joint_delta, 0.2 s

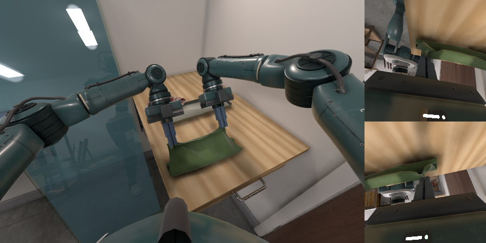R joints 99 9 -120 49 125 -116 13, 481 -162 903, -61 -25 -75, 38 -92 0, 2. L joints 79 17 -79 74 119 -102 83, 408 18 901, -62 -24 -75, 37 -93 0, 2. Torso joints 315. Base. Head -2 42. Camera 113 -3 1250, 74 -3 -67, -4 -100 0

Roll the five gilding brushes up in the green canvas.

R503478452472533503474503 L495502500494501499491503 T501 B500500500
